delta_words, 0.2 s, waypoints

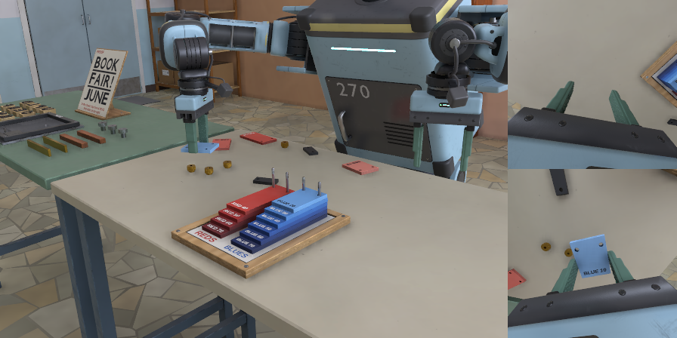R -145 332 1130, 0 100 2, -29 2 -96, 55. L 316 299 841, -1 100 0, -92 -1 39, 66. Base. Camera 434, -2 33 94, 100 5 0

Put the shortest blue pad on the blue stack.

R right 32 up 4 near 41 tipnear 1 ccw 9 close 15 L up 1 tipaway 0
